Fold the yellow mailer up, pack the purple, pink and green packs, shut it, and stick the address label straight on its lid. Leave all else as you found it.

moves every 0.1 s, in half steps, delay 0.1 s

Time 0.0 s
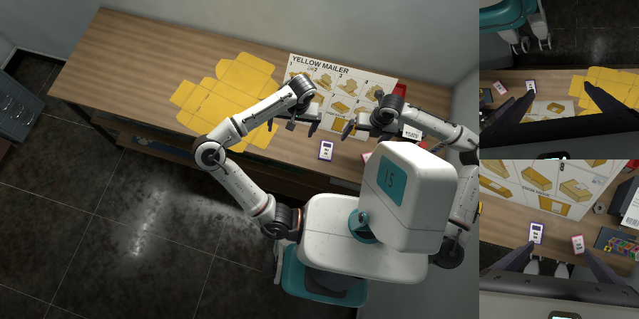C571 R606771361500600500598500482128e671714324 L533738357500600500402500518128e471684318

hold
B500500502
B500500507
B500500514
B499500521
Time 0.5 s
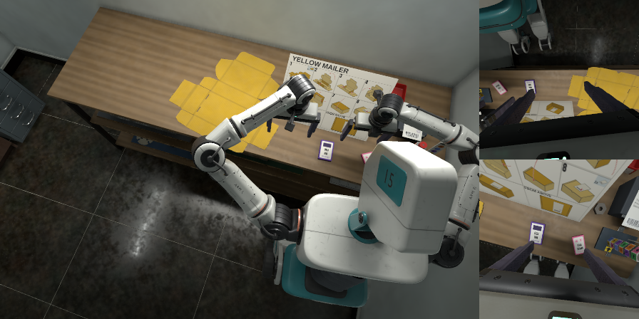C571 R604771361500600500599500484128e670714326 L531738356500600500401500515128e469684316

B499500528
L498500499 B499500535
R497500501 B499500542
B499500548
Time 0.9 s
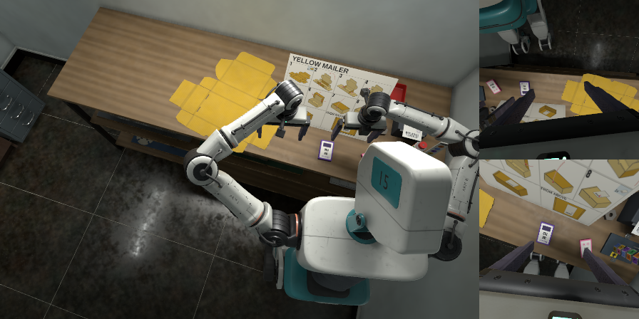C571 R593771363500600500600500495128e662714335 L521738351500600500400500505128e463685304

B499500553
B499500558
L498500499 B499500563
B499500568
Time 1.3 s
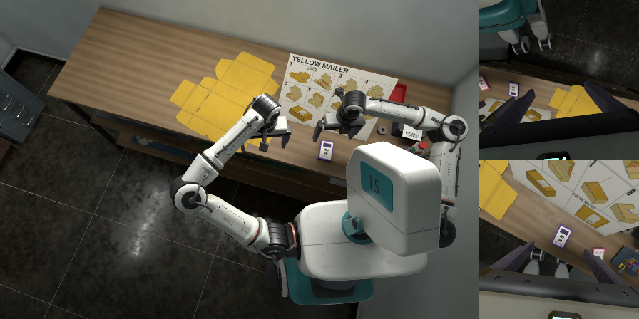C571 R574771364500600500599500512128e646714348 L505738339500600500401500488128e456685283

B499500572
B498500576
B498500578
B498500580
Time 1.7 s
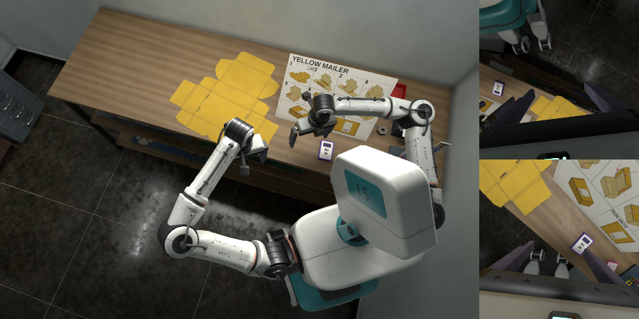C571 R549771361500600500594500534128e623714361 L487738320500600500406500466128e453685255

R498500499 B498499582
B498499584
B499500584
B499500584
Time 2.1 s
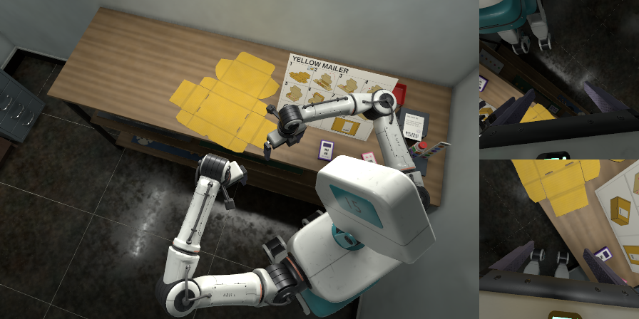C571 R523771350500600500582500557128e595714369 L474738296500600500418500443128e457685223

B498500583
B498500582
B498500580
L500500500 B499500577
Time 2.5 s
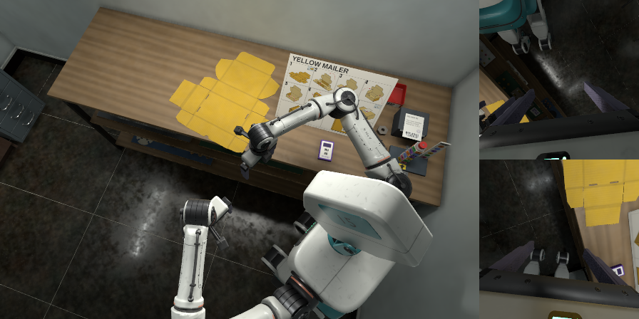C571 R501771333500600500566500575128e566714370 L467738268500600500434500424128e469685194

B499500574
B498500571
B498500567
B499500562
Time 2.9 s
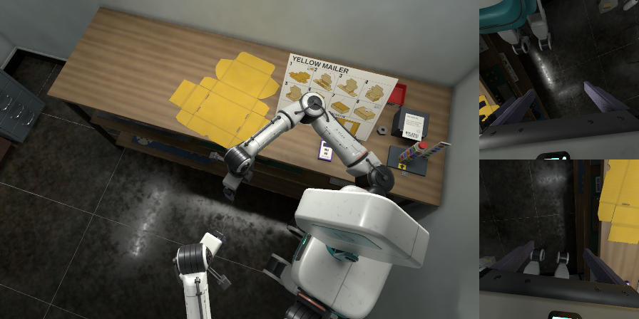C571 R486771314500600500548500588128e541714364 L467738244500600500452500412128e484685172

R501500503 B499500556
B499500551
B499500546
B499500539
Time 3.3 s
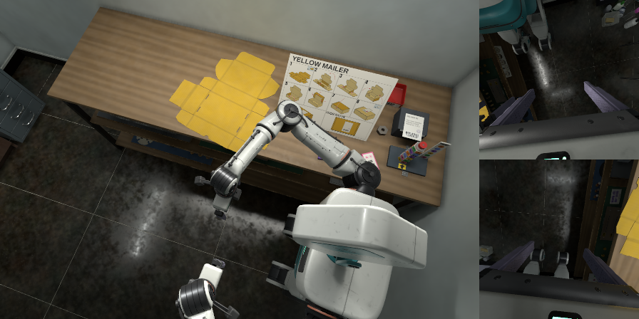C571 R478771299500600500533500594128e524714357 L470738226500600500467500406128e499685158

L499500502 B499500532
B500500526
B500500520
L499500502 B500500512
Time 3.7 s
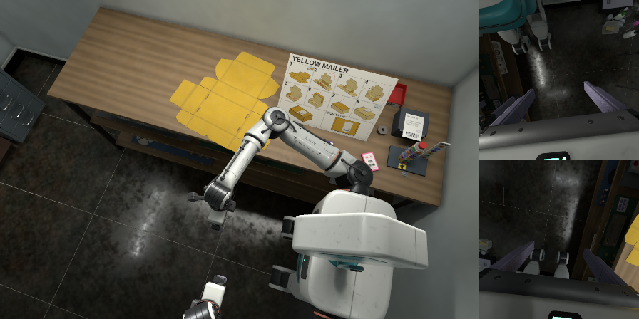C571 R474771291500600500525500597128e516714353 L472738218500600500475500403128e507685152

R501500503 B500500505
B503500501
B509500501
B517500502
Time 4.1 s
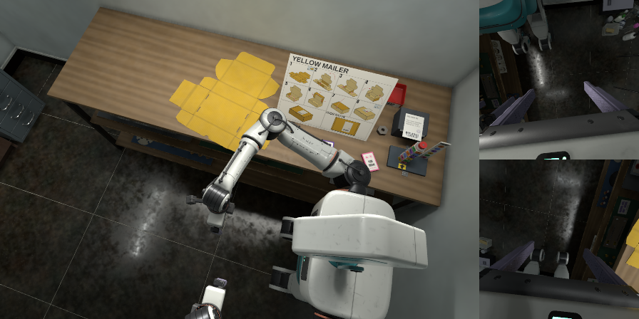C571 R473770291500600500524500597128e513714353 L471738217500600500476500403128e506685152

L497502501 B524500502
B531500503
B538500504
B544500504
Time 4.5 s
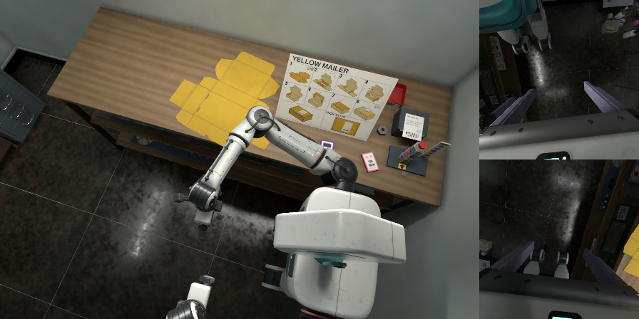C571 R460770293500600500523500597128e500714355 L459738220500600500477500403128e494684155

B549500505
B554500505
B558500506
B562500506
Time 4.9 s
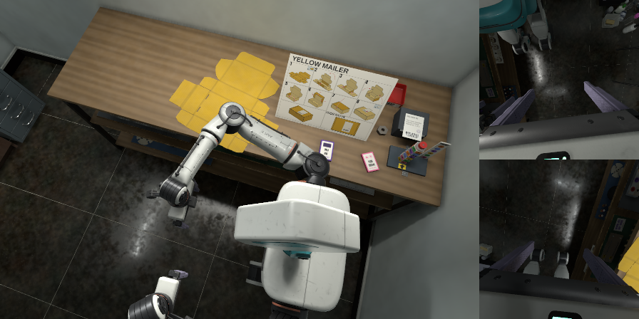C571 R436771297500600500522500598128e476714360 L437738223500600500478500402128e473684159

B566501507
B569501507
B571501507
B571500507
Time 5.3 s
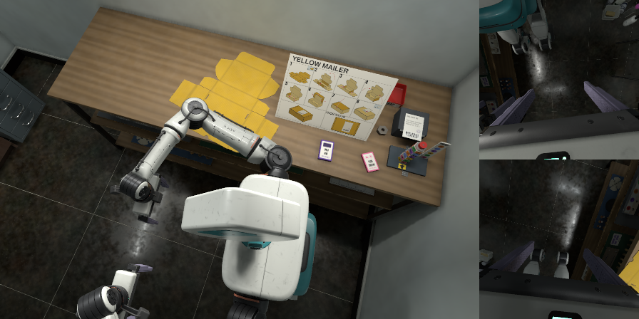C571 R406771300500600500520500598128e445714364 L408738227500600500480500402128e446685164

B571500507
B571500507
B571501506
B569501506
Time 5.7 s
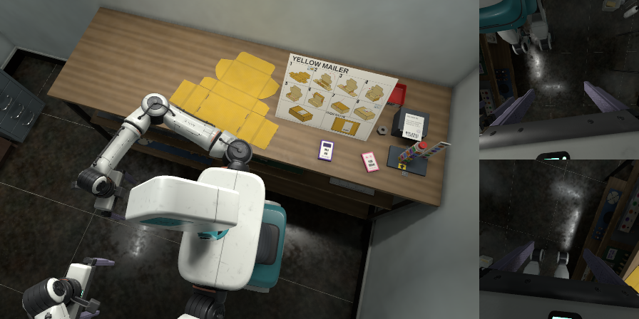C571 R375771304500600500518500598128e412714369 L379738231500600500482500402128e418685168

B566500507
B562500507
B558500506
B554500505
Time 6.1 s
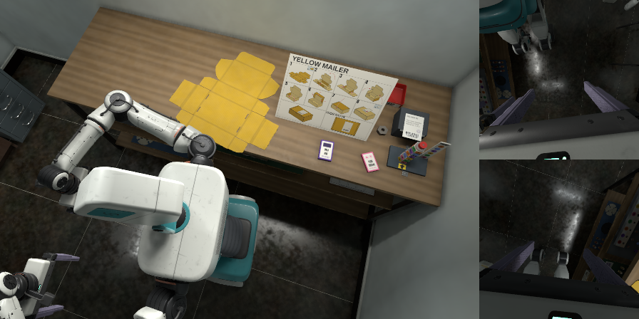C571 R347771307500600500516500599128e383714372 L352738234500600500484500401128e393685172

B549500504
B543500504
B537500504
B530500503
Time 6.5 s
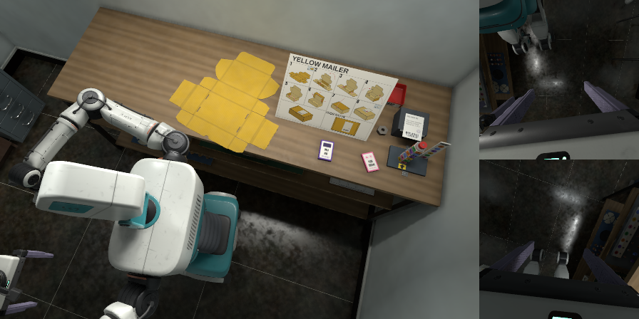C571 R328771309500600500515500599128e362714374 L334738236500600500486500401128e375685174

B524501502
B517500502
B509500501
hold
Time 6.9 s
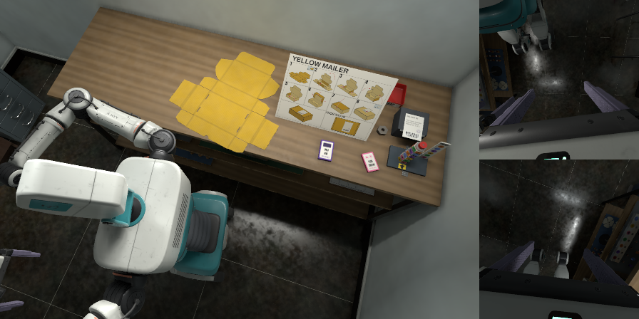C571 R320771309500600500514500599128e354714375 L326738236500600500486500401128e368684175

B500500496
B501500490
B503500483
B504500477
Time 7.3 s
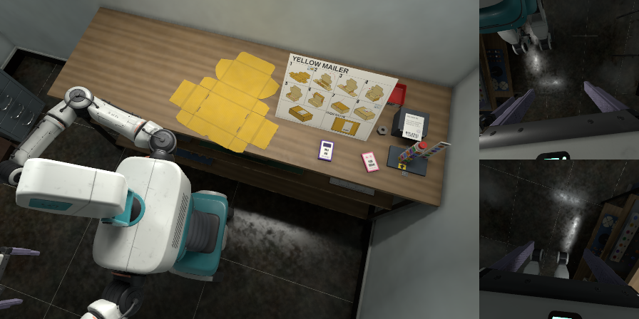C571 R320771312500600500517500599128e356714377 L325738239500600500483500401128e364685176

B504500472
B505500467
L499500502 B506500461
B506500456
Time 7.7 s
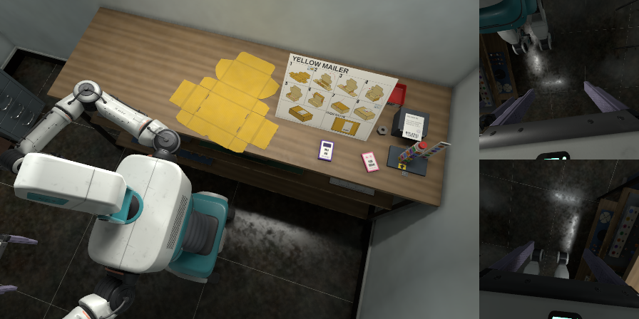C571 R322771323500600500527500596128e364714384 L319738250500600500474500404128e352684184

R501500503 B507500451
B507499446
B508499441
B509499437
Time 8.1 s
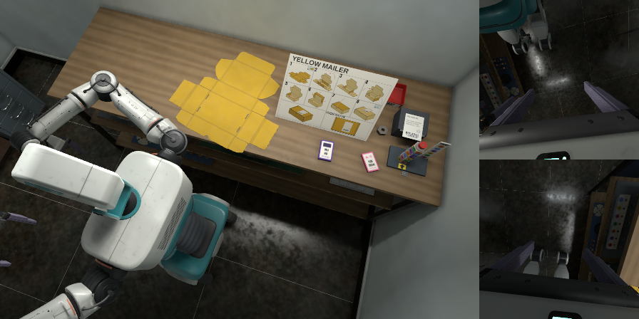C571 R327771340500600500542500591128e379714394 L312738268500600500458500409128e334684198

B509500434
B509500430
L502500501 B510499427
B511499424
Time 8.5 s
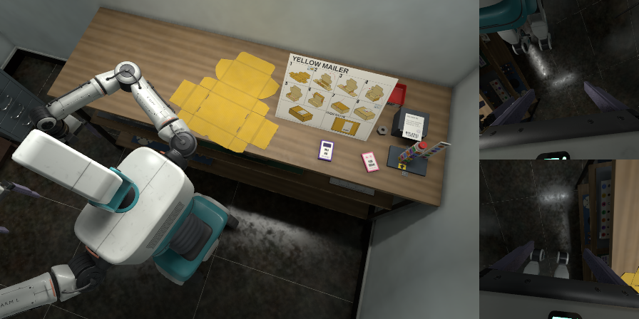C571 R337771361500600500560500580128e399714402 L308738294500600500440500420128e315684220

B511499421
B511499419
B511499418
R502500501 B511499416
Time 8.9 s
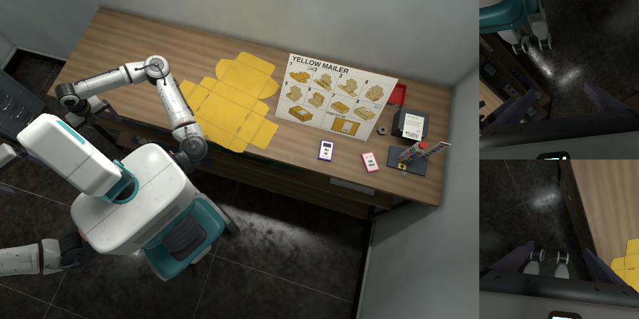C571 R355771381500600500578500563128e425714407 L310738324500600500422500437128e298684251

B512499415
B512499415
B512500415
B511499415
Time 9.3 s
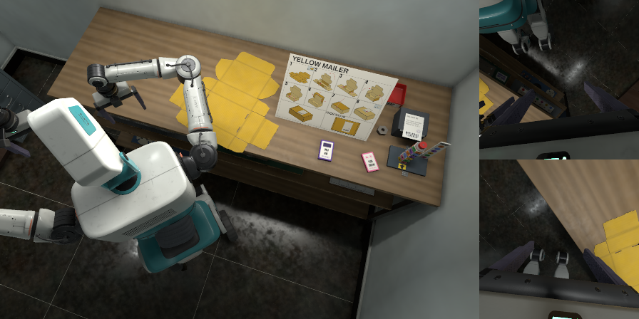C571 R378771398500600500591500541128e452714404 L320738354500600500409500459128e290684286

B511499416
B511499417
B511499419
B511499421
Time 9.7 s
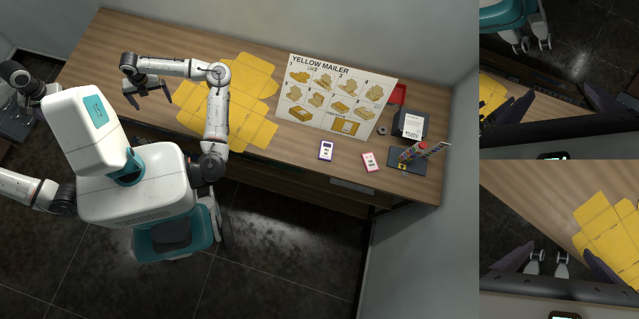C571 R404771408500600500599500517128e478714395 L336738380500600500401500483128e291684321

R500500500 B511500424
B510500426
B509499430
B509499433
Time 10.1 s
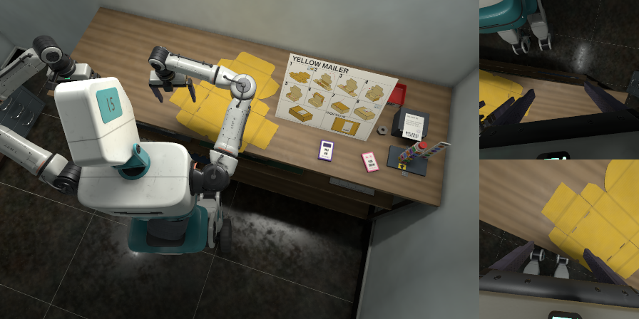C571 R429771411500600500600500494128e497714382 L356738398500600500400500506128e299684352

B509500437
B508500441
B508499446
B507499451
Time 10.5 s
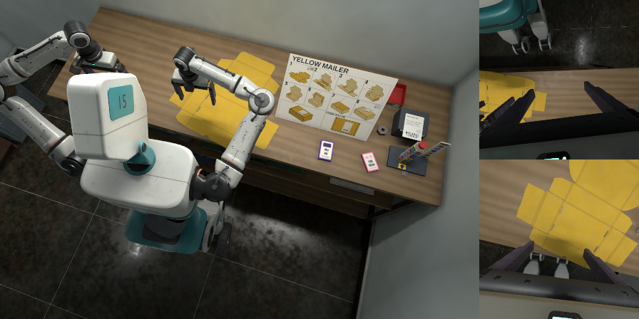C571 R448771409500600500597500476128e511714368 L375738410500600500403500524128e310684375

R500500500 B506500455
R497500501 B505500460
B505500466
B504500472
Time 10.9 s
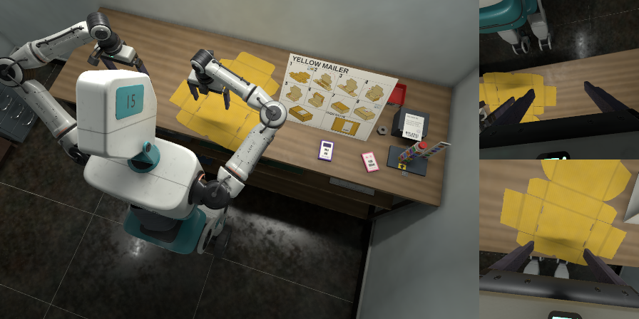C571 R461771406500600500593500464128e518714358 L389738416500600500406500535128e320684389

L497500501 B503500478
B502500483
B501500489
hold
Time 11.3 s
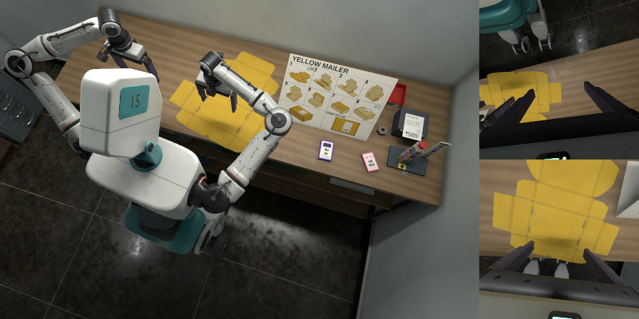C571 R467771404500600500591500459128e521714353 L395738418500600500409500540128e325685395

R497500501
hold
R500500500
hold
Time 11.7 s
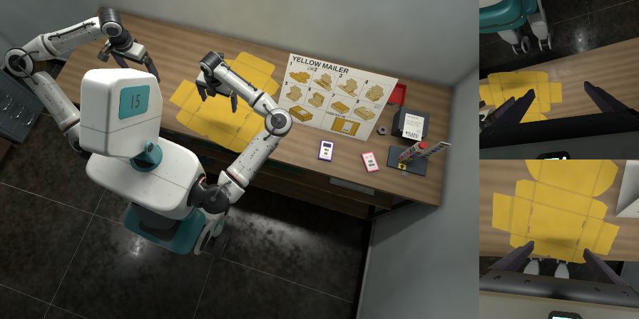C571 R467771404500600500591500459128e521714353 L395738418500600500409500540128e325685395

hold
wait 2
R500502504502500501500
R500502513506498501500
R500504522512494504500
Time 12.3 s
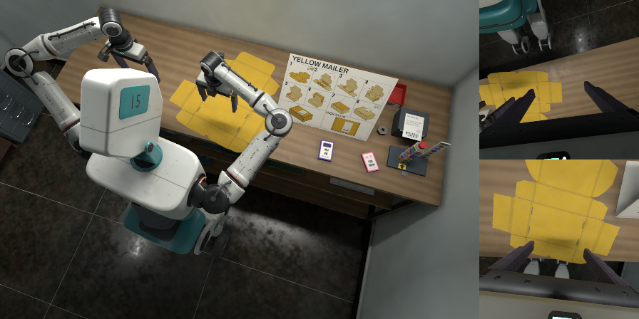C571 R467771405500600502592501460128e521714353 L395738418500600500409500541128e325685395

R500506534516492504500
R501506546521490504500
R500504556527486505500
R500500565534484504500e515508488
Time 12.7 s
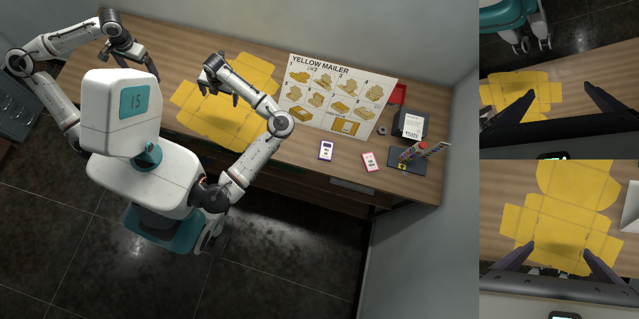C571 R467772415496598517594510468128e523717351 L395738418500600500409500541128e325685395

R503494573538480504500e520510483
R502486580542476501500e520514483
R503478582547474500500e520516483
R502468584554470496500
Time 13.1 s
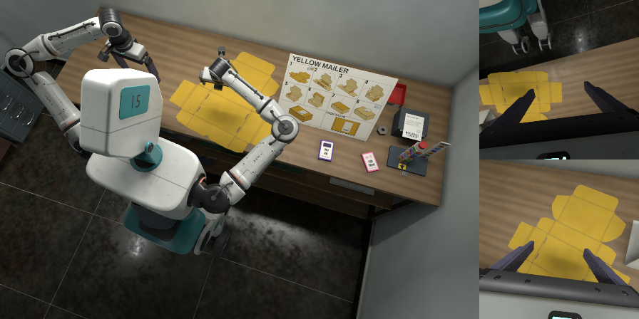C571 R467769432489589545598518490128e527719348 L395738418500600500409500540128e325685395

R501456581558466492500
R499444576560464488500
R495430567565462484500
R489420553568458477500
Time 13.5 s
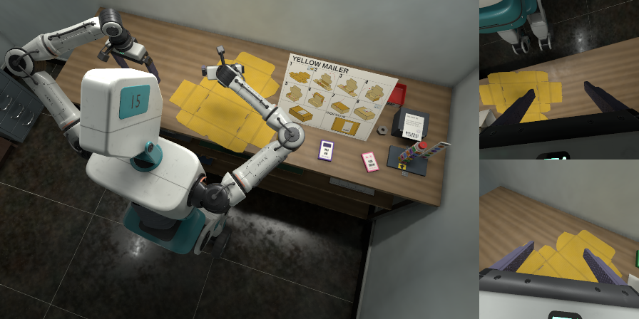C571 R467757448479562575597506523128e533725343 L395738418500600500409500541128e325685395

R483414534571456471500e526522466
R474410516573456468500e524520467
R465410493576454462500e522520466
R457410474577454459500
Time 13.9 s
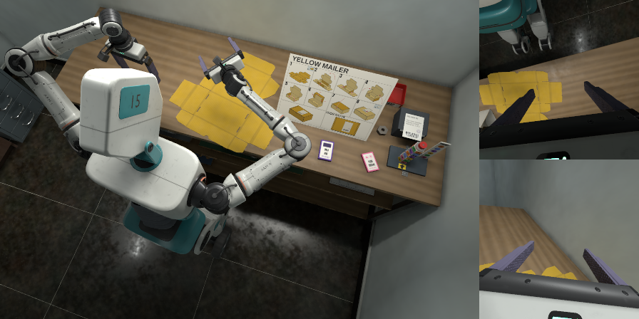C571 R462738452461524589581463546128e538729336 L395738418500600500409500540128e325685395

R450416452579454455500
R445428436579454451500
R443440423578456450500
R441458409574458448500
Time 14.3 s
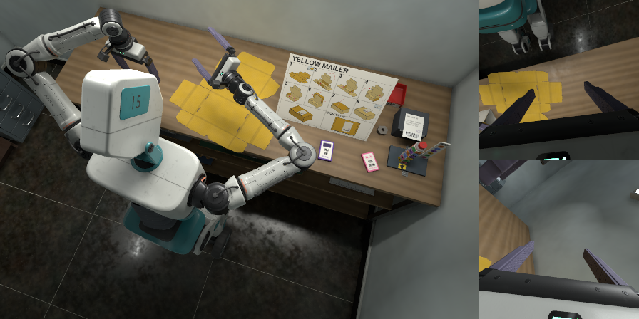C571 R450723439435494575543415531128e541733330 L395738418500600500409500541128e325685395

R444478399571460444500e510512476 Le499500502
R448500395568462443500
R456528397564464441500e507512477
R467550402561464439500e510508476
